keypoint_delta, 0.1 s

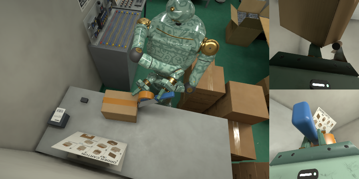R 149 809 380, -55 35 -76, -61 -78 9, 22. L -26 947 484, -75 12 -65, 65 0 -76, 0. Base. Camera 1148, -2 87 49, 100 2 0

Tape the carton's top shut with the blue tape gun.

R500506499486481502513514498 L500508499503510498497510505 B500500500
